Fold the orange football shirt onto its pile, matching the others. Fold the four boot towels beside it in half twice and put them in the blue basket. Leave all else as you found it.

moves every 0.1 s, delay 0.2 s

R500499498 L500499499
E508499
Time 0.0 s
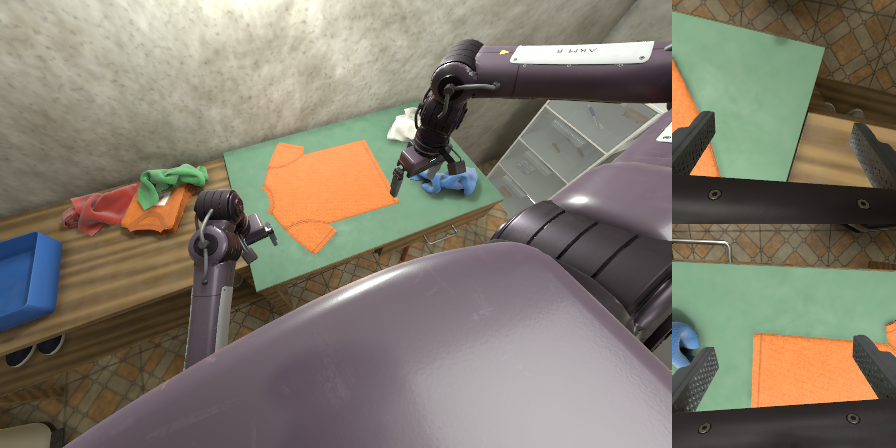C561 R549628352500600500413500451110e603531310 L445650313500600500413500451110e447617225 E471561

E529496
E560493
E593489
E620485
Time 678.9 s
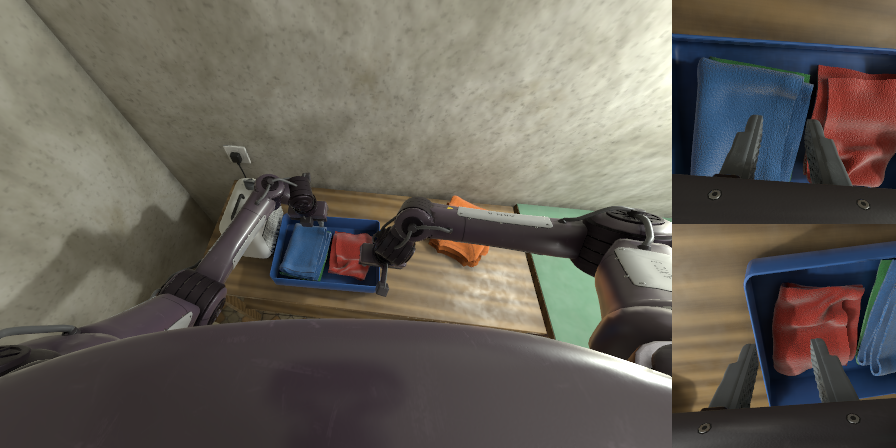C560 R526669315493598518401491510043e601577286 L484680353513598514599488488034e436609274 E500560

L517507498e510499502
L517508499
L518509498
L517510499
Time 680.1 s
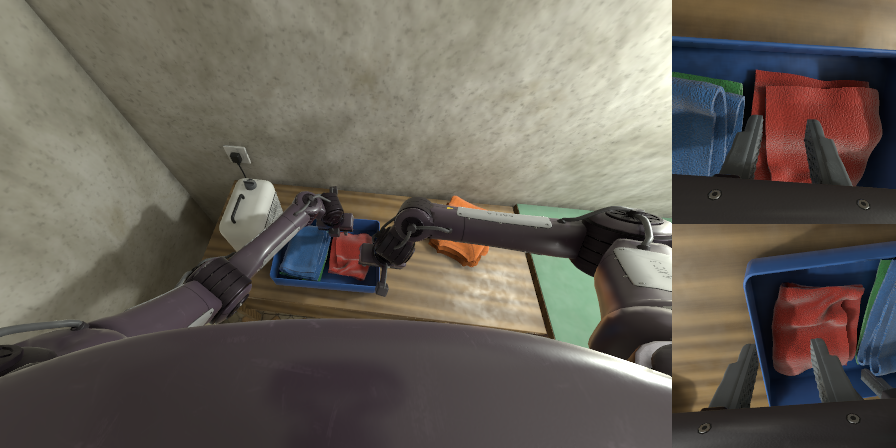C560 R526669315493598518401491510043e601577286 L503696353515598516598487487034e448606279 E500560

L500505499
hold
hold
hold
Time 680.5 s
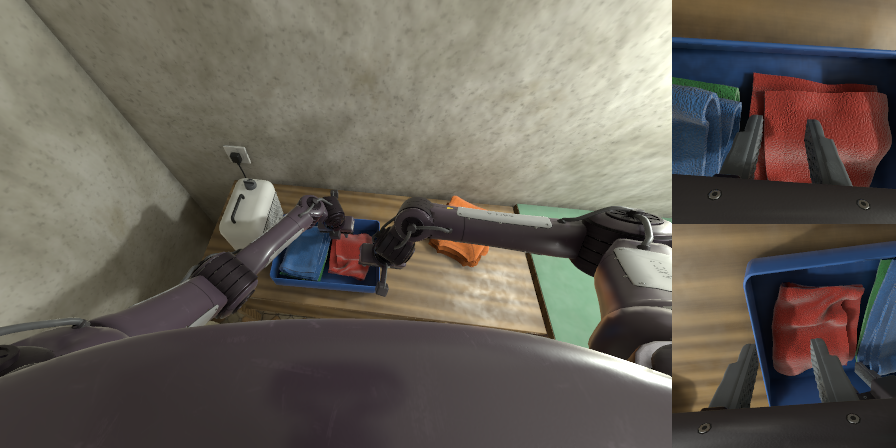C560 R526669315493598518401491510043e601577286 L503698354515598516598487487034e450605280 E500560

hold
L498499499
hold
L498499499
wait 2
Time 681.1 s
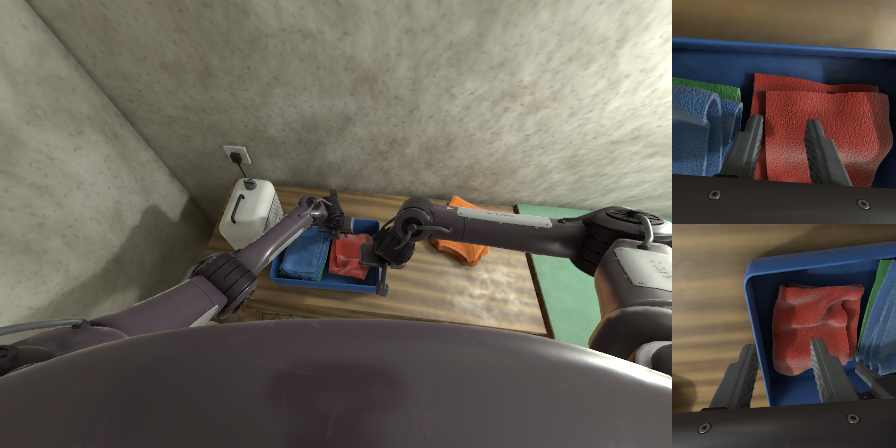C560 R526669315493598518401491510043e601577286 L503699354515598516598487487034e449605280 E500560

hold
L499501498
L499504498
L499505499
L499506499
L499506499500500499500
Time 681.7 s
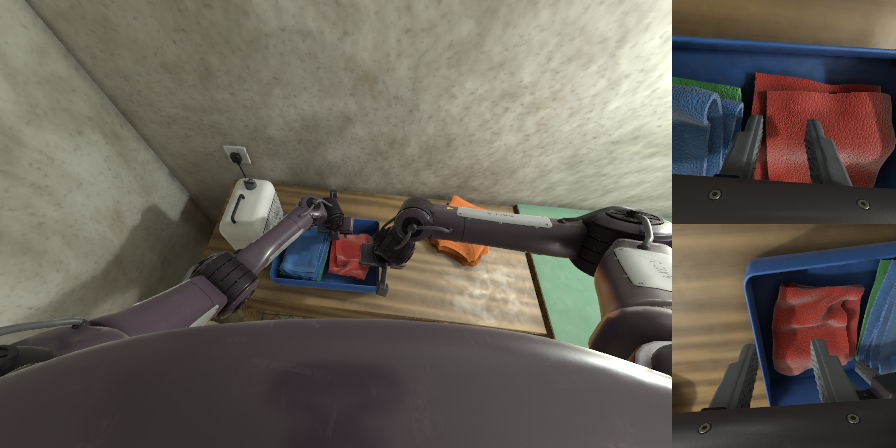C560 R526669315493598518401491510043e601577286 L503700353515598516598487487034e450604280 E500560

L499506499
L499505499
L499504498
L499502498
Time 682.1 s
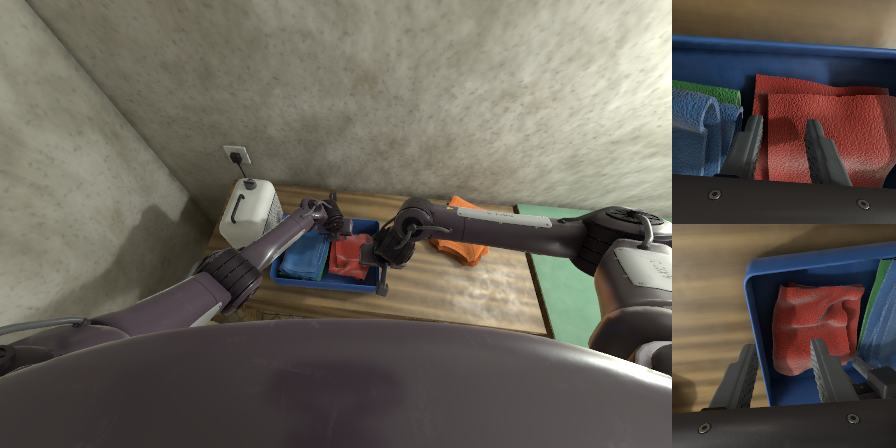C560 R526669315493598518401491510043e601577286 L503703354516597516598486488034e453603282 E500560

hold
hold
hold
L500499498500500500493
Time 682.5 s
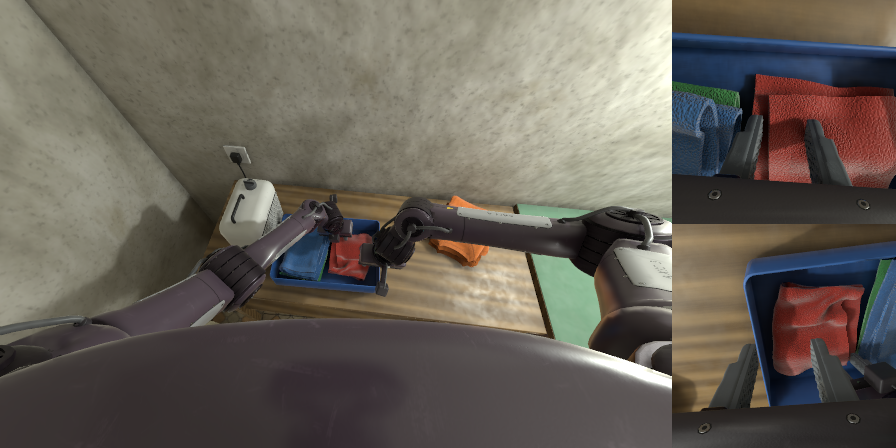C560 R526669315493598518401491510043e601577286 L503705354516597516598486487034e453602282 E500560

L501499498500500500490
L502498499
L501498499
L501499498
L501499497500500500490
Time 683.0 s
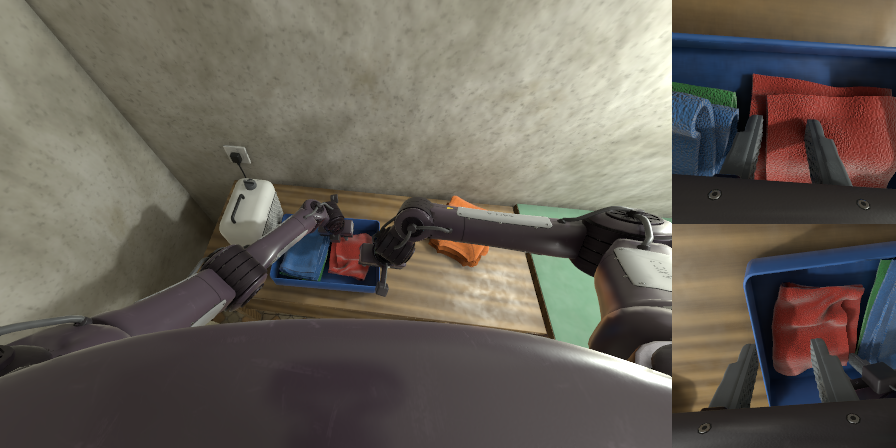C560 R526669315493598518401491510043e601577286 L504705354516597515598486487026e454602282 E500560

L501499498500500500490
L501499498500500500492
L501498498
L501498498500500500495
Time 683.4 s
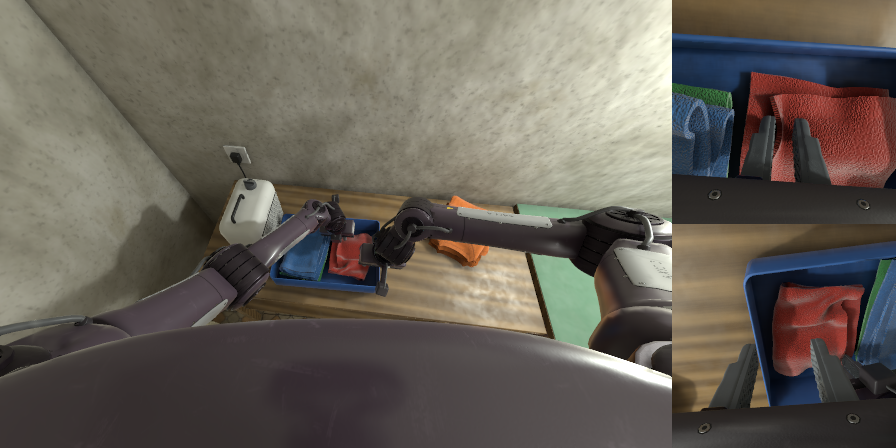C560 R526669315493598518401491510043e601577286 L505705354516598515598486487006e456601283 E500560

L501499498
L501499498
hold
hold
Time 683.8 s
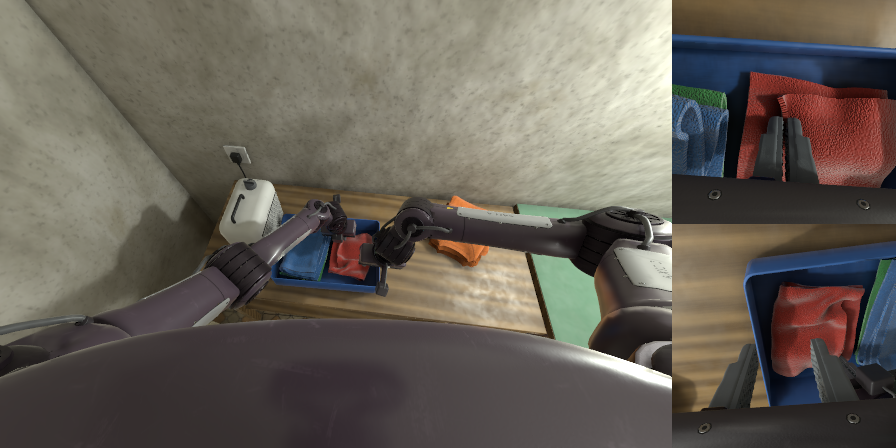C560 R526669315493598518401491510043e601577286 L506705353516598515598486487002e457601283 E500560

hold
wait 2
L497498498501500500510
L496497498501500500518
L495498498500500500500
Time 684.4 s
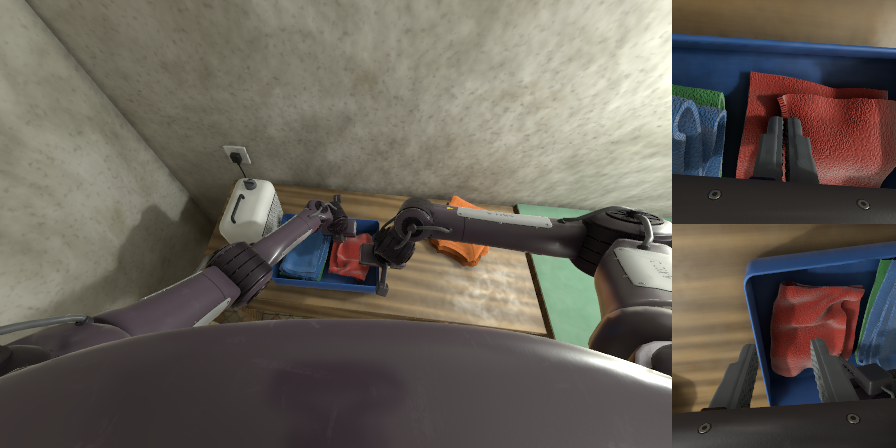C560 R526669315493598518401491510043e601577286 L505705353516597516598486487002e456601283 E500560

L496497499500500500527
L496497499
L496498498500500500509
L496498499
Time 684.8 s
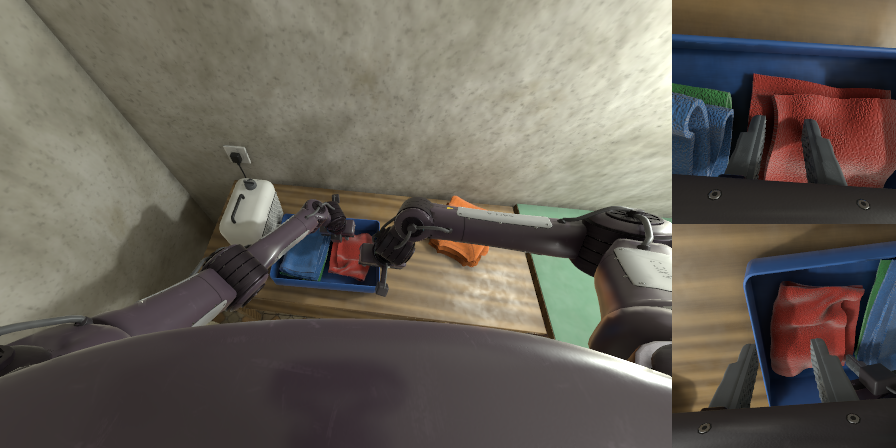C560 R526669315493598518401491510043e601577286 L504704354516597516598486487036e454602282 E500560

L496497499
hold
hold
hold
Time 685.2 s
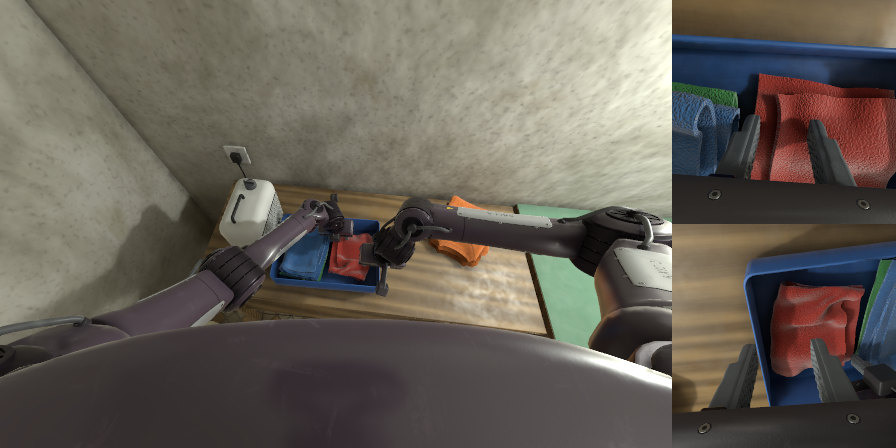C560 R526669315493598518401491510043e601577286 L503704354516597516598486487038e453603282 E500560

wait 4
L501497499500500502500
L502497498499500504500
L503497498499499504500
L502497498499499504500
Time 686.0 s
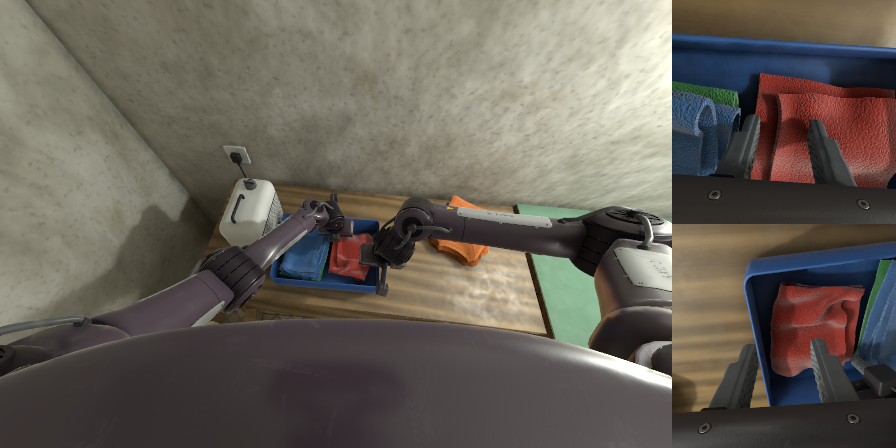C560 R526669315493598518401491510043e601577286 L504703354514598516598488487038e455602283 E500560

L501499498500500503500
L499502498
L498503498
L499503498
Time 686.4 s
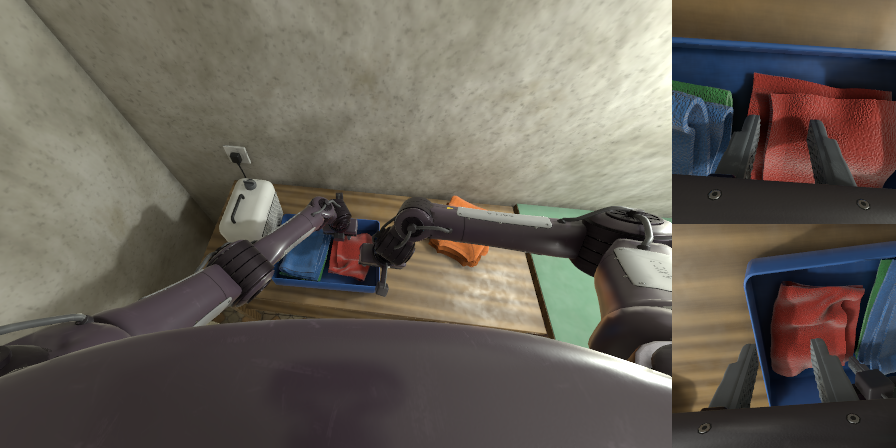C560 R526669315493598518401491510043e600577286 L505704354509599515599493488038e458600284 E500560

L499503498
L499502498
L499500498
L498499497500500500492
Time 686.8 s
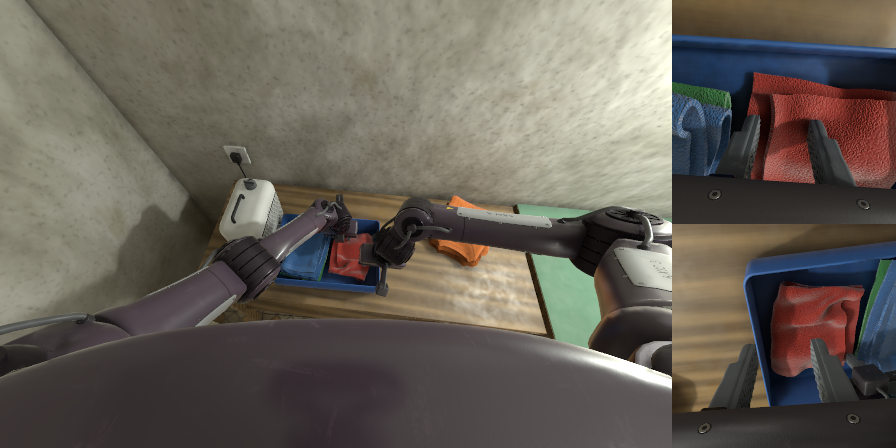C560 R526669315493598518401491510043e601577286 L505706354509599515599493488038e461598285 E500560

L499498497
L500498498500500500490e505497501
L501498498
L500499497500500500490
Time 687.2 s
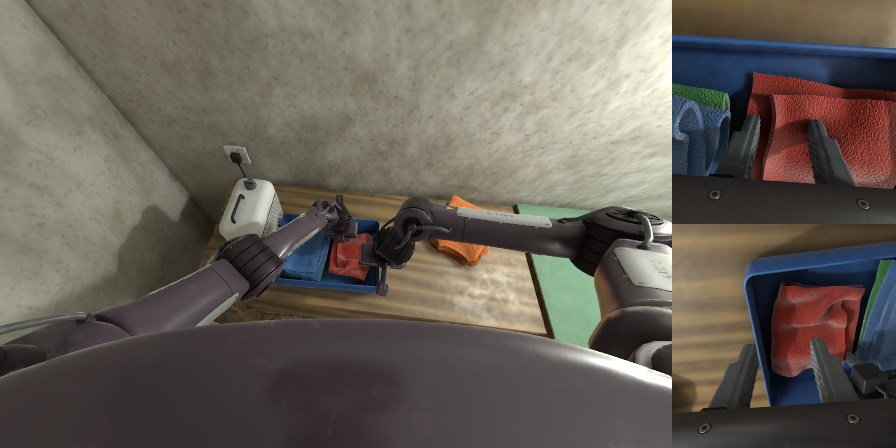C560 R526669315493598518401491510043e601577286 L505706354509599515599493488030e462597285 E500560

L499498498
L498498498500499500493
hold
L498497497500500500496
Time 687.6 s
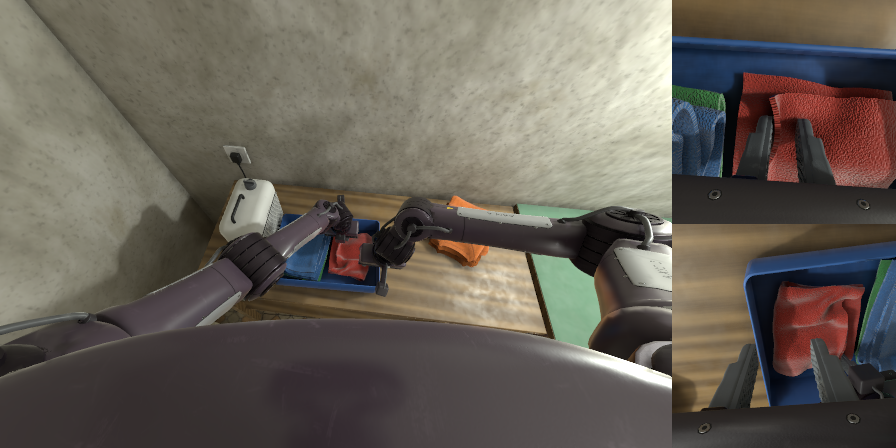C560 R526669315493598518401491510043e600577286 L506706354509599514599493488011e463596286 E500560

hold
L498498498500500500495
hold
hold
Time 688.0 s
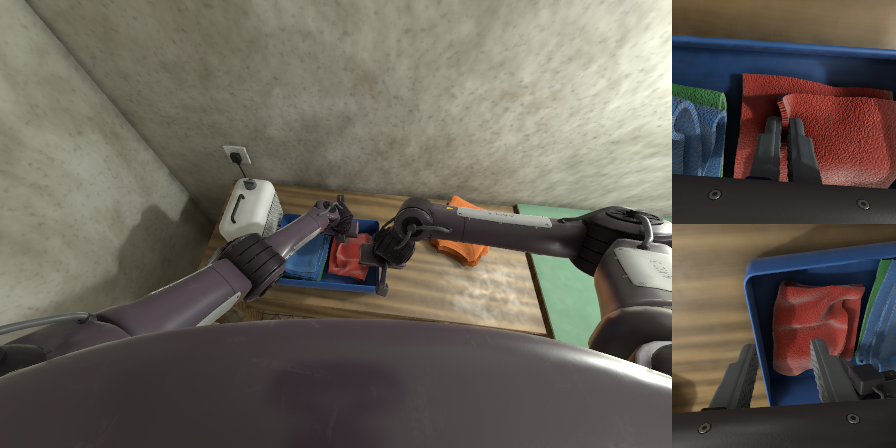C560 R526669315493598518401491510043e601577286 L506706354508599514599493488003e464596286 E500560

hold
hold
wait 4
L498498497
L498497496
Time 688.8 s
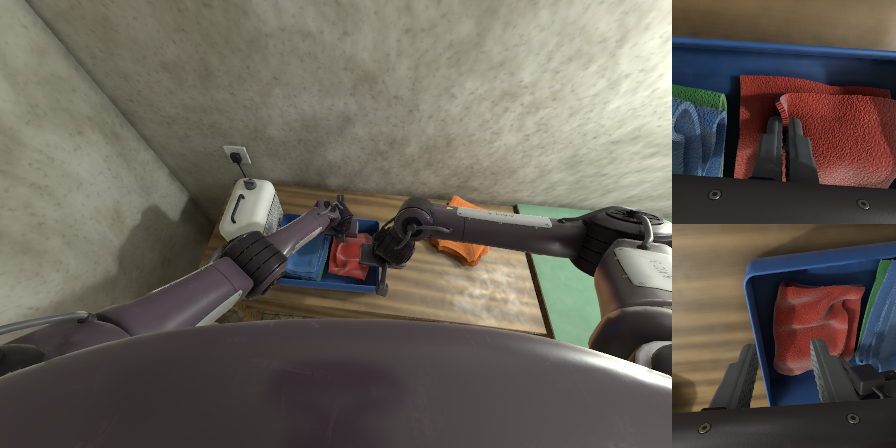C560 R526669315493598518401491510043e600577286 L506706354508599514599493488003e464596286 E500560

hold
hold
L498498497
hold
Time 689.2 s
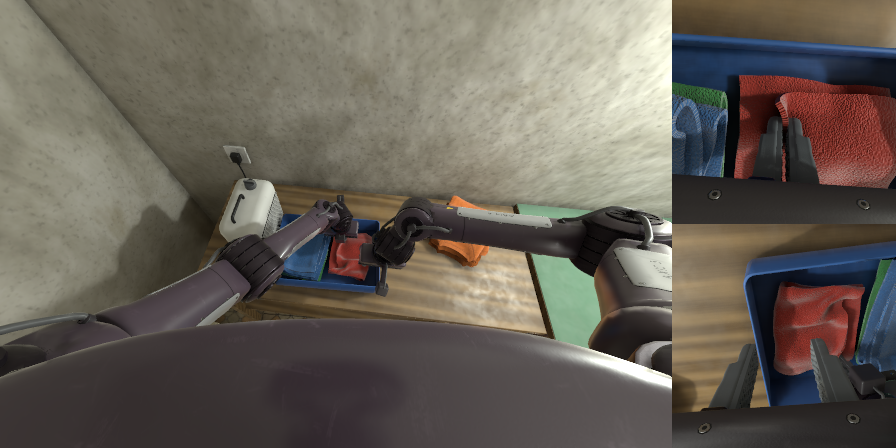C560 R526669315493598518401491510043e601577286 L506706353508599514599493488003e462597285 E500560

hold
hold
R505497498500497500500 L499493498501500499500
R512495497500494500500 L500487497501500498500
R515494496501492500500 L500485496501501498500
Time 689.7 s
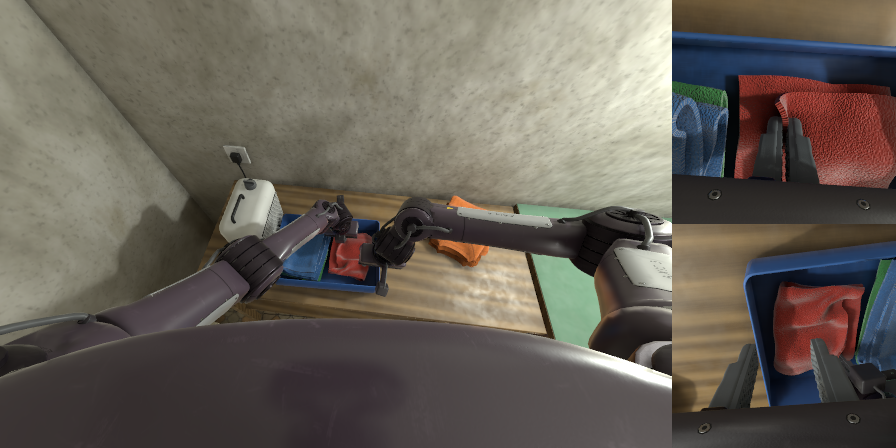C560 R526669315493598518401491509043e602577285 L506706353509599514599493488003e460599284 E500560

R516494496501492501500 L500483497501501497500
R518494497501491501500 L500483497502500497500
R519493497502490501500 L501483497502500497500
R518493497502490501500 L501482497502501497500
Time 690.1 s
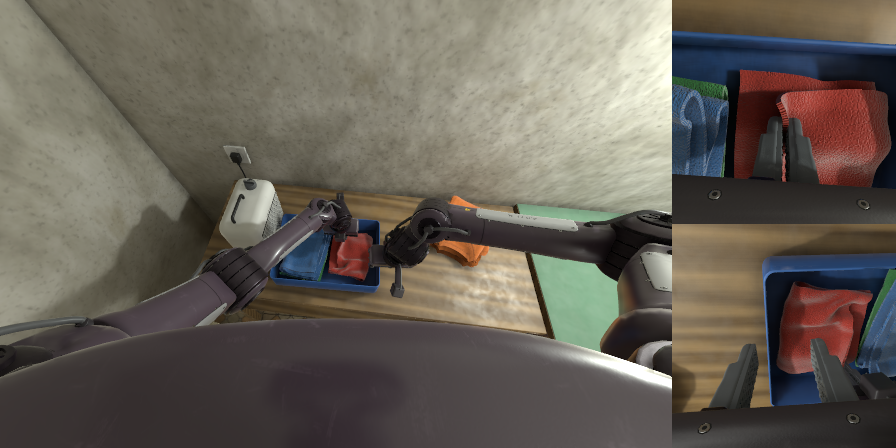C560 R534667314490598518401490497043e610572280 L506699353512598516599490487003e451605280 E500560

R517492497501490501500e517485486 L501480497502501497500
R516492498502489501500e516484486 L502480497502500496500
R514492498502489502500 L502480497503499496500
R511492498502489502500 L503479496504498495500
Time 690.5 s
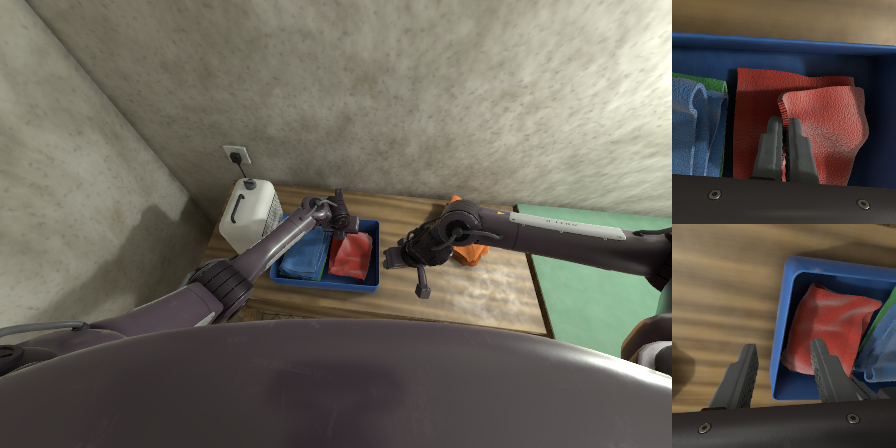C560 R542664313485597519402489481043e617566273 L507691352516597519598486486003e445608276 E500560

R509491499503488503500 L503478495504497494500
R507490501503488503500 L503477494504496494500
R506489502504488503500 L503477495504495493500
R505489502504488504500 L504477495504494492500
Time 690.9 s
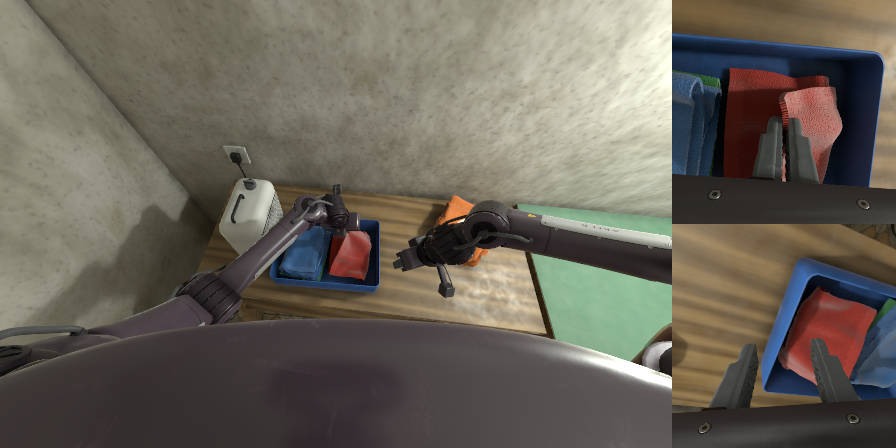C560 R548660313477596519409486461043e622561266 L509681350523594526597479490003e440611270 E500560

R505489503504488505500 L504476495504493492500
R505489505505487505500 L503475495504492492500
R506489505505487505500 L503475495504492491500
R505488506505488506500 L503474495504493492500
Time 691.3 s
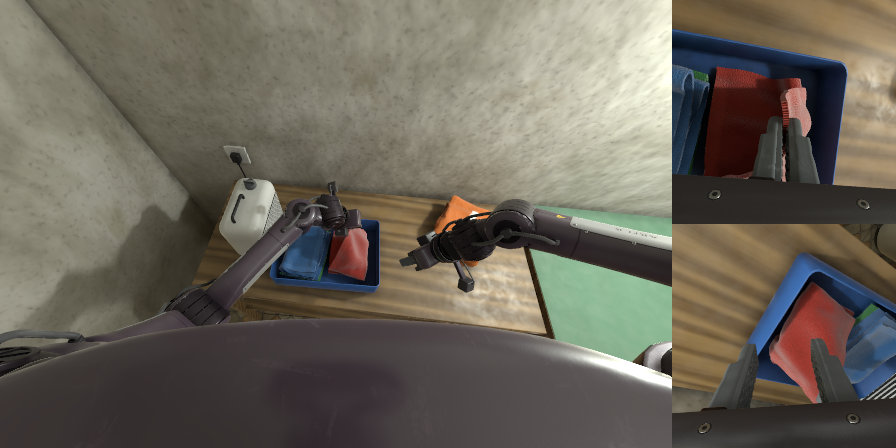C560 R550655315467592520419483443043e625557259 L511670348531589535595468498003e435614263 E500560

R504488506506488506500 L502473496503493492500e498504486
R503489507506488507500 L501473496503493492500e500504486
R503490507506488507500 L501473496503493493500
R503490507507488507500 L501472497502493493500
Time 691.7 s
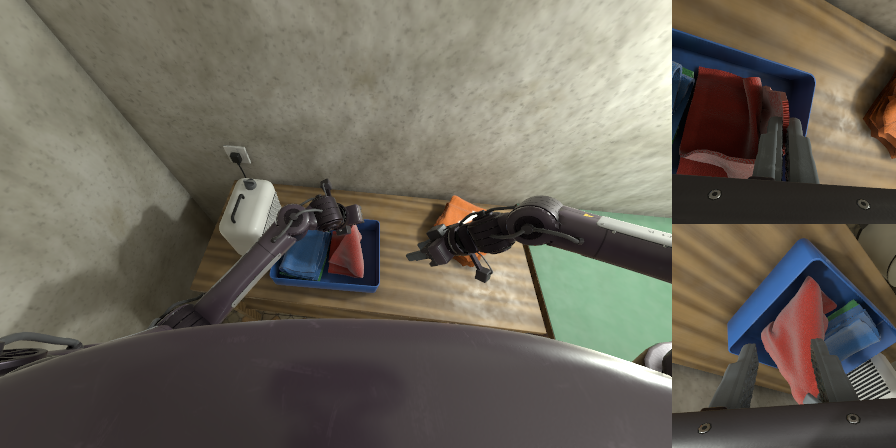C560 R553650318454587520433482428043e627554254 L512659347537582543590457506003e433616256 E500560

R503490507508489507500 L501471497502493492500
R501491507508489508500 L501471496502493491500
R501492507508490508500 L501471496501493492500
R501493506508491507500 L501471496501494492500e508503490
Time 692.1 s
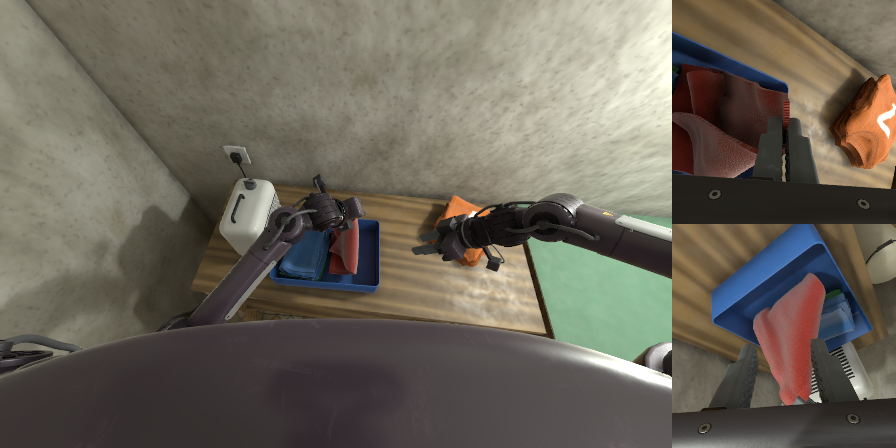C560 R554646322441578520449484415043e628553252 L513646345541576550583446514003e432617252 E500560

R501494506508491507500 L501470497501494491500
R500496505507491508500 L501470497501493491500
R500497504507492508500 L501470497501493492500
R500497504508492508500 L500470497500493492500
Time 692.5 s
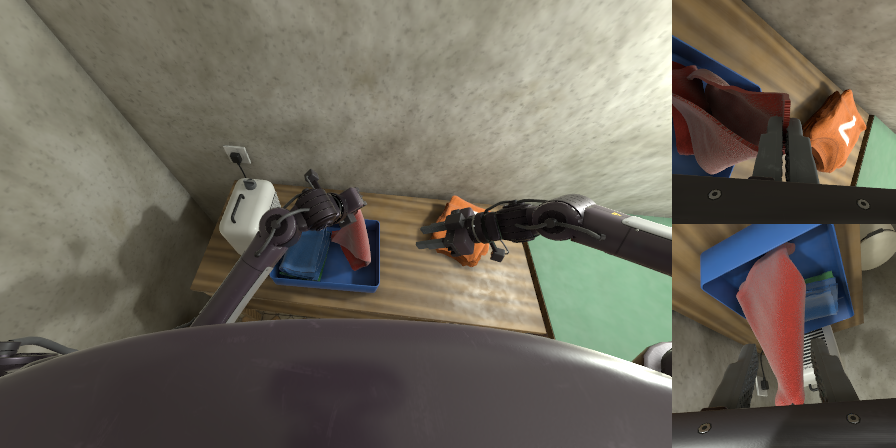C560 R555644325430568520464489407043e628553252 L514633344545570555574436521003e434618248 E500560

R500496504508493508500 L499470498500493492500
R499497504507493508500 L500470498500493492500e512502496
R499497504507494508500 L499470498500493492500e512501497
R500497504507495508500 L499469499501493493500e509500500
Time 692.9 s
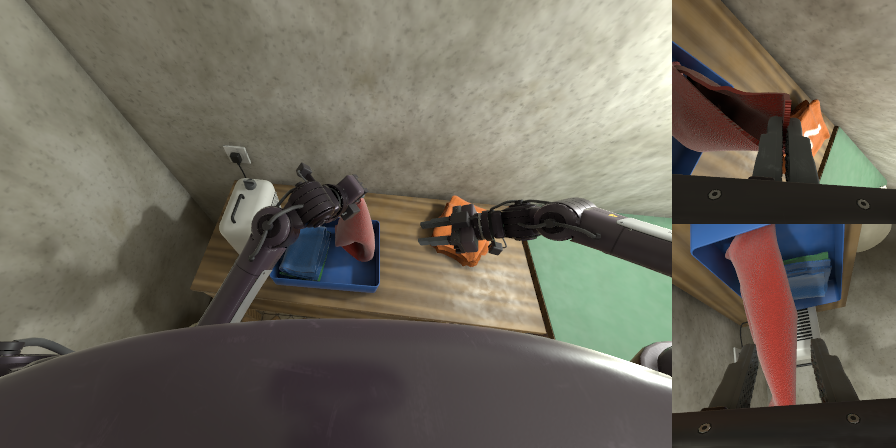C560 R555643327421558519474495404043e627555254 L514622344547566559565429528003e438619245 E500560

R500498503506495508500 L499469499501493493500e507500503
R499498503506495508500 L498468499501493493500e505500506
R499498503506496508500 L497468499501493493500e503499509
R498498503506496507500 L496469499501493493500
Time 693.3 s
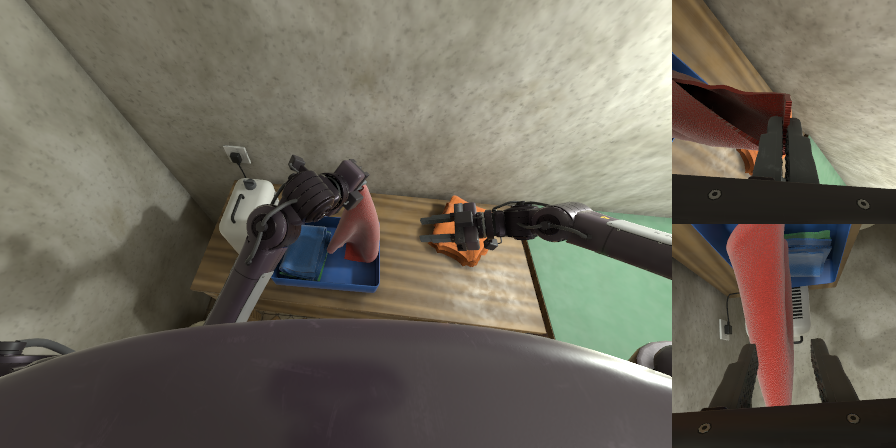C560 R555642329413546516483502402043e626558257 L514609344547560565553422534003e441619245 E500560

R499498503505497507500 L496469499500492494500
R499498503505497507500 L496469499500492494500
R499499502505498506500 L495470499501493494500
R498499502504498506500 L495472499501493494500
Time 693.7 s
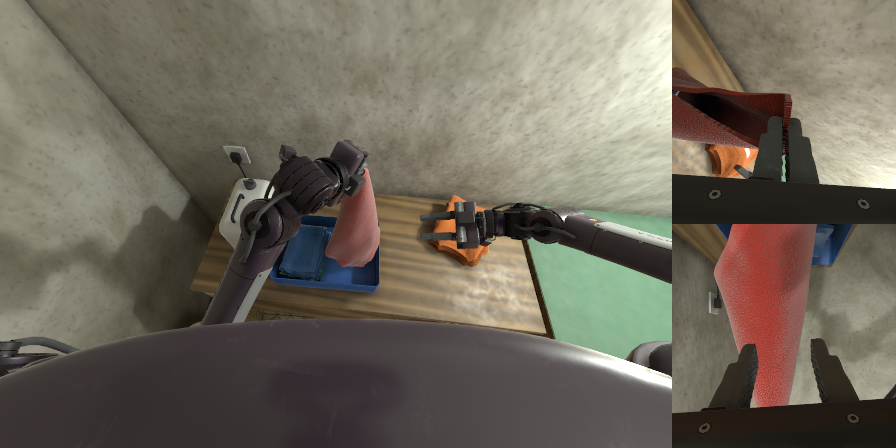C560 R555642331407533515488510401043e624561260 L513593344544555571540417539003e440618251 E500560

R499499501503498505500 L495473499500493494500
R499499500502499503500 L495474499499493494500
L494475500499493494500
L493477499500493495500
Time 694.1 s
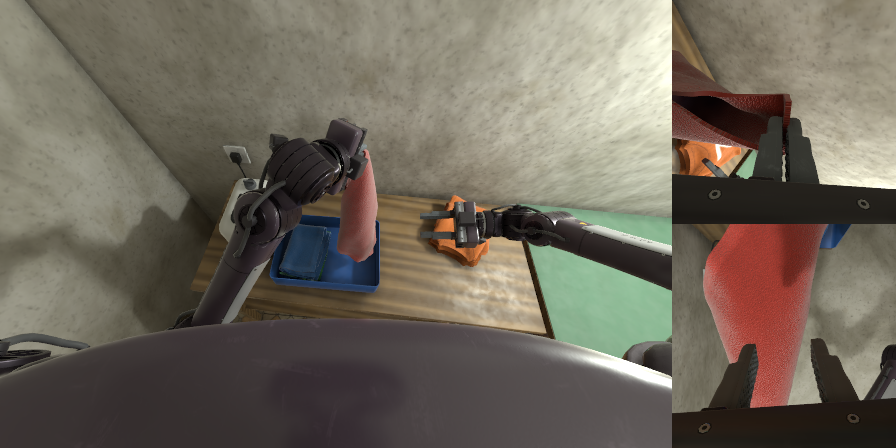C560 R555642332404526513490514401043e623564261 L511583344542551575530414542003e439616259 E500560

L493478499499493496500
L490480500499493497500
L489480500499494497500
L487481500499493497500
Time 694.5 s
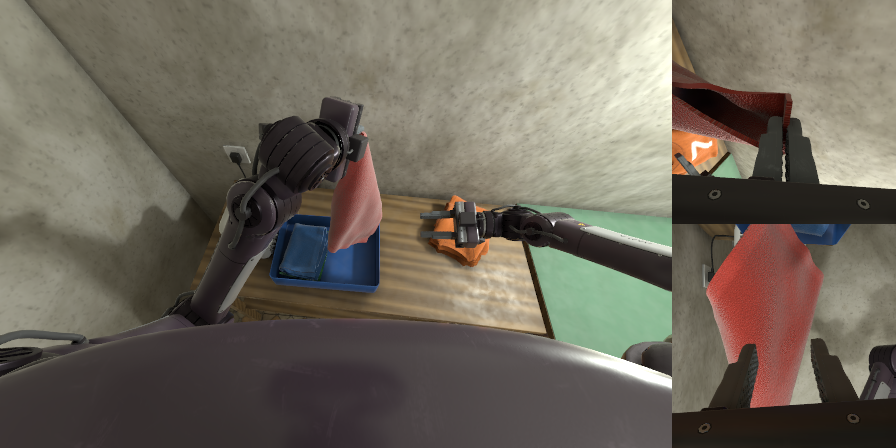C560 R555642332404525514490514402043e623564261 L508572344536550579519413546003e439612267 E500560

L485482500499493497500
L483483500499493497500
L482484500500493498500e495491514
L481485501500492499500e492490515
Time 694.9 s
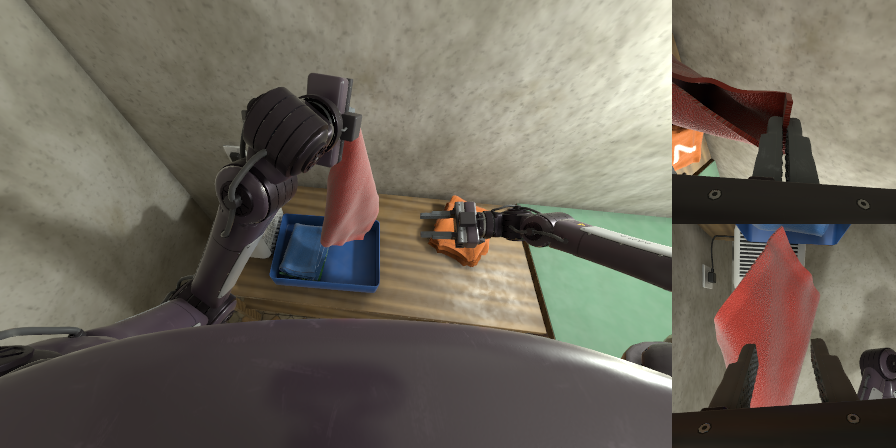C560 R555642332404526514490514401043e623564261 L502564345530550581510414549003e440610272 E500560

L480486501500492498500e495491513
L481487500500493498500e496493511
L482488500500494499500e496493510
L482489501500494499500e496492510
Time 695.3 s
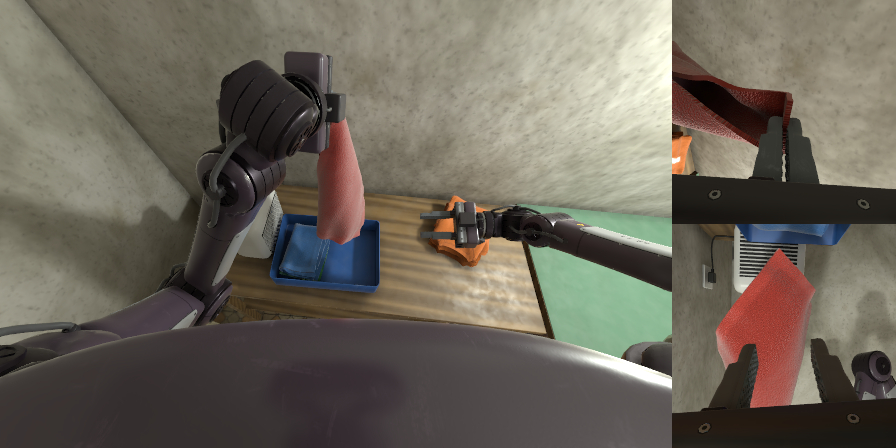C560 R555642332404526514490514401043e623564261 L495559346523549584504413550003e437606278 E500560

L481490501500493499500e496493509
L481490500500494500500e496493508
L483491500500494500500
L484492500500494499500
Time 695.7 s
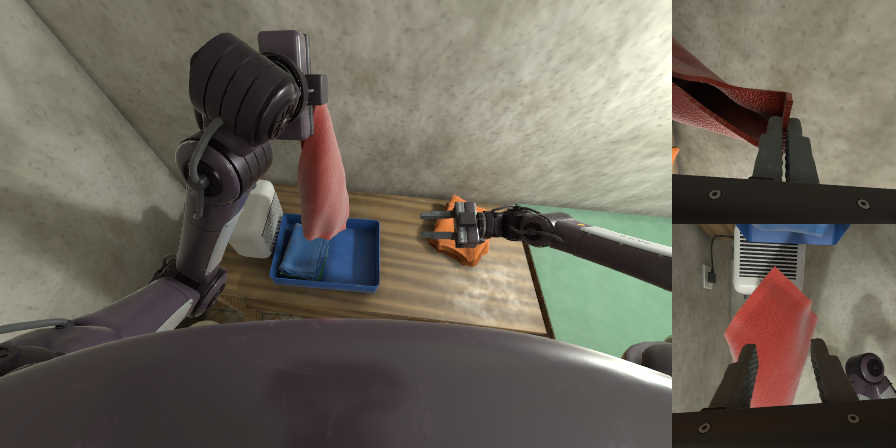C560 R555642332404526514490514401043e623564261 L487554346515549586498414550003e435603281 E500560

L486493500500495499500
L491495500
L496498499
hold
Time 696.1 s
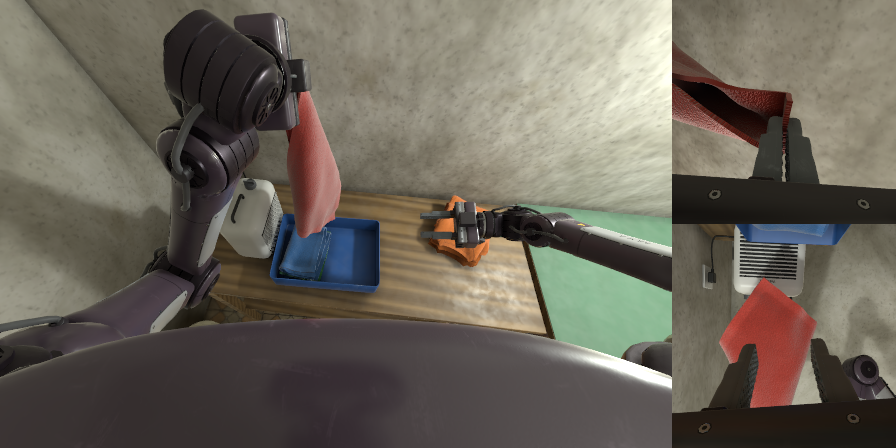C560 R555642332404526514490514402043e623564261 L481551347509549586494414550003e433601284 E500560

L499499498500500500500
hold
hold
L499501499
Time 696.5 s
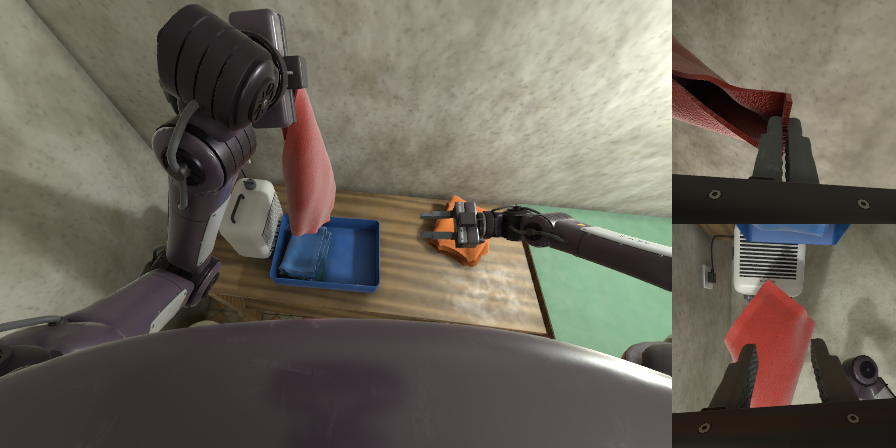C560 R555642332404526514490514401043e623564261 L481551347509550586495414550003e433601284 E500560

R498498499 L499501500
hold
hold
hold
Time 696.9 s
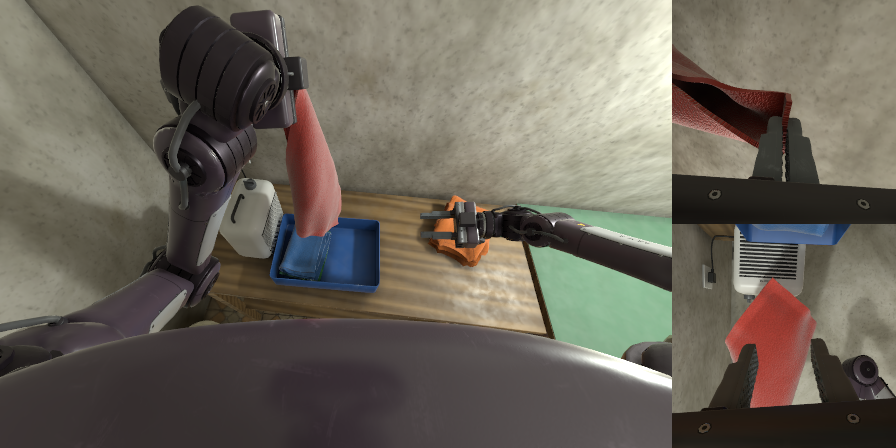C560 R555641332404526514490514401043e623564261 L481552347509550586495414550003e433602283 E500560

hold
hold
hold
hold
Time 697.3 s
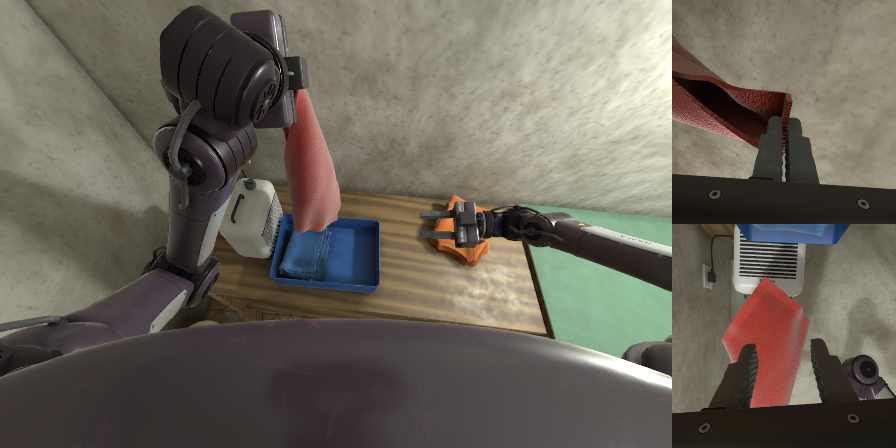C560 R555641332404526514490514401043e623564261 L481552347509550586495414550003e433602283 E500560

hold
hold
hold
hold
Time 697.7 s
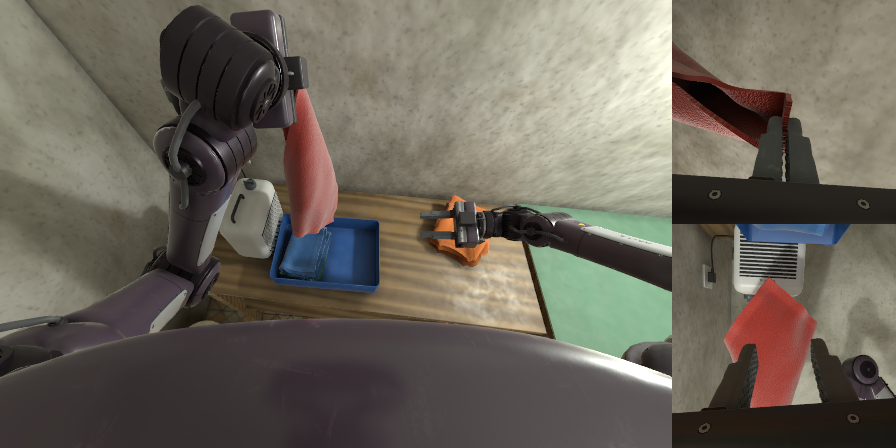C560 R555641332404526514490514402043e623564261 L481552347509550586495414550003e433602283 E500560

hold
hold
hold
hold
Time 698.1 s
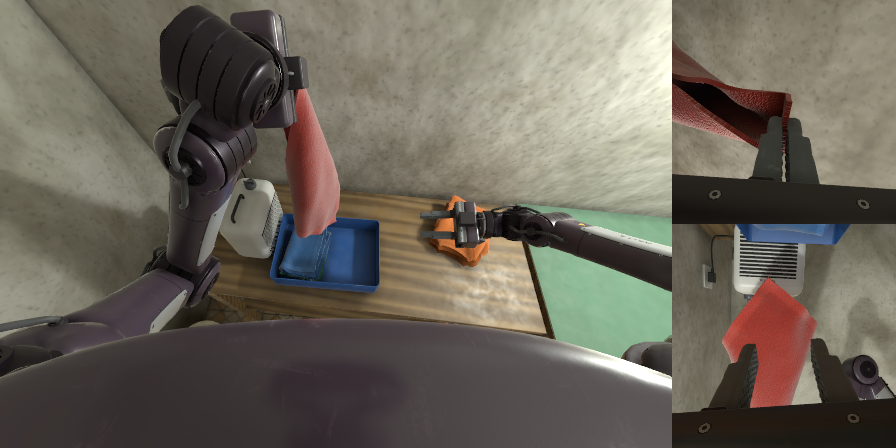C560 R555641332404526514490514401043e623564261 L481552347509550586495414550003e433602283 E500560

hold
hold
hold
hold
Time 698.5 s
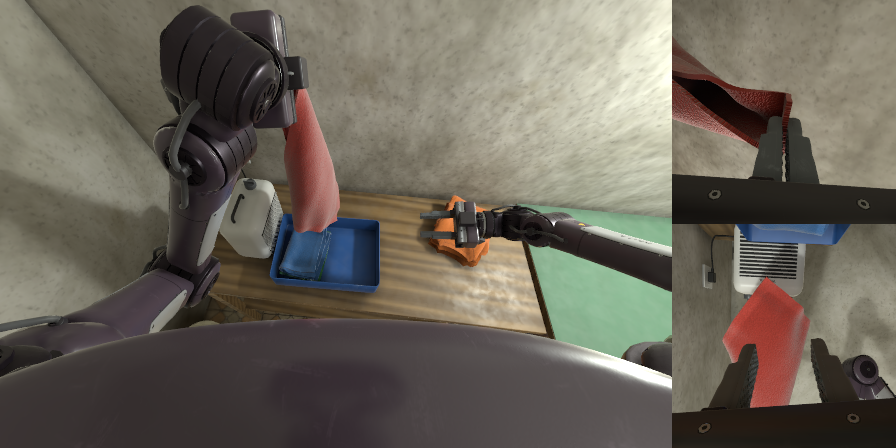C560 R555641332404526514490514401043e623564261 L481552347509550586495414550003e433602283 E500560

hold
hold
hold
hold
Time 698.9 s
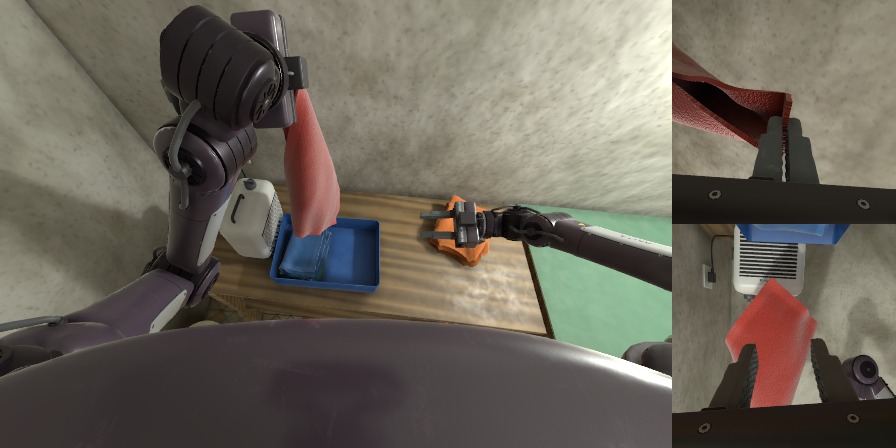C560 R555641332404526514490514401043e623564261 L481552347509550586495414550003e433602283 E500560

hold
hold
hold
hold
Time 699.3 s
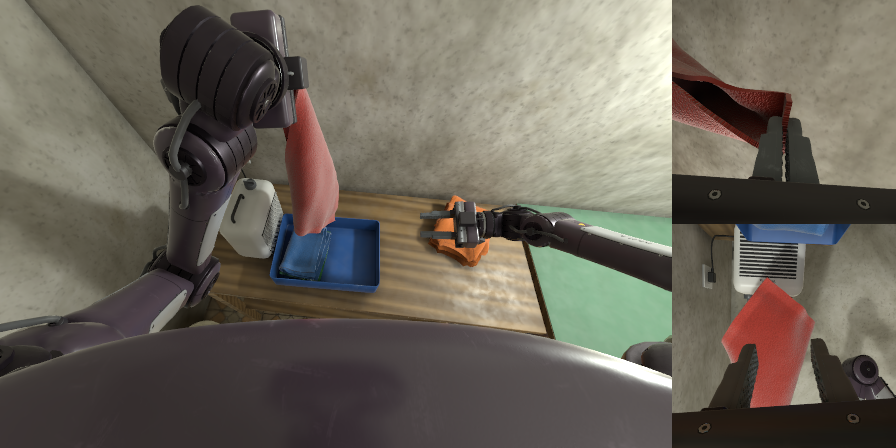C560 R555641332404526514490514401043e623564261 L481552347509550586495414550003e433602283 E500560

hold
hold
hold
hold
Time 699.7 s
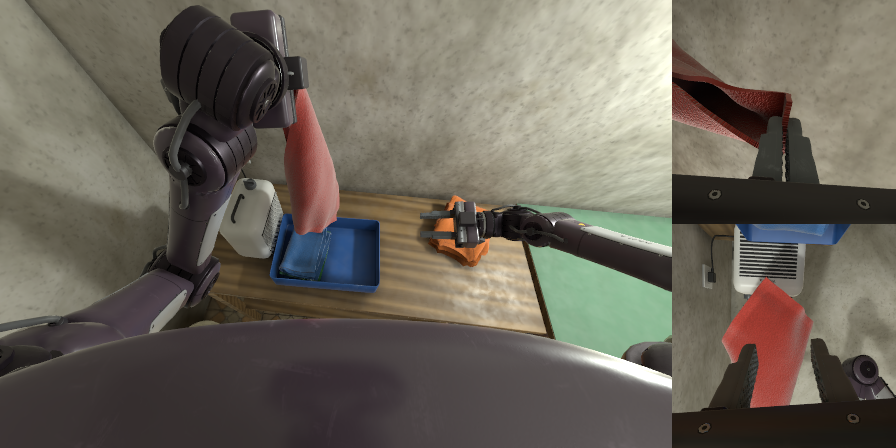C560 R555641332404526514490514401043e623564261 L481552347509550586495414550003e433602283 E500560

hold
hold
hold
hold
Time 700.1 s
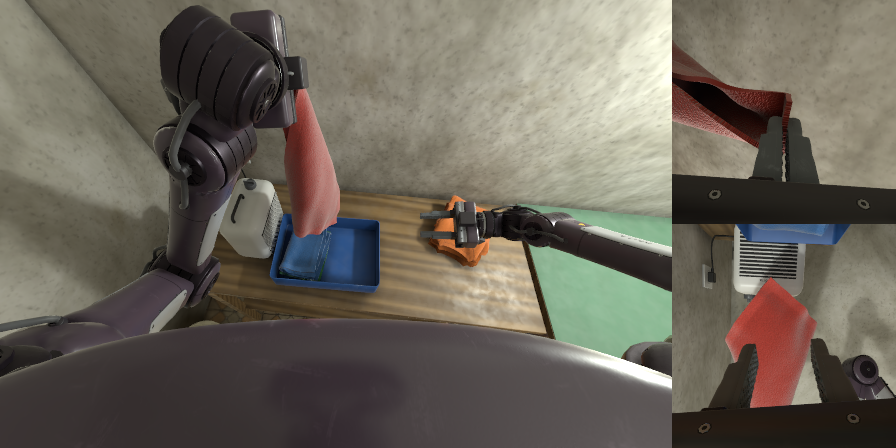C560 R555641332404526514490514401043e623564261 L481552347509550586495414550003e433602283 E500560

hold
hold
hold
hold
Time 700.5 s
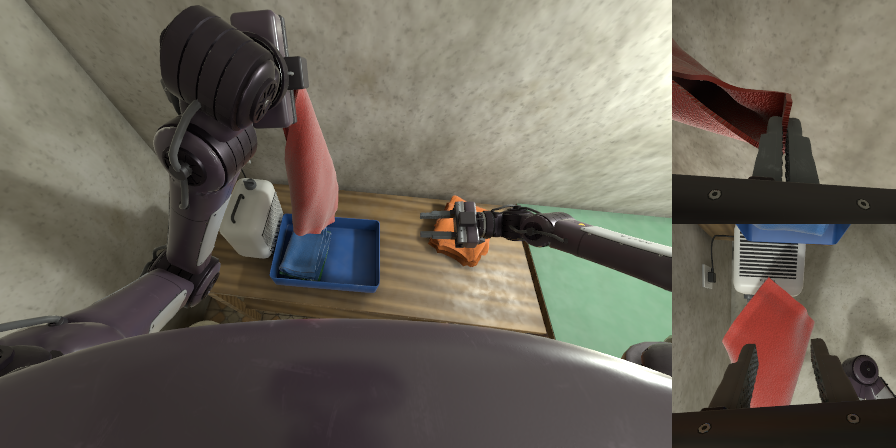C560 R555641332404526514490514401043e623564261 L481552347509550586495414550003e433602283 E500560

hold
hold
B499498500
B498493499
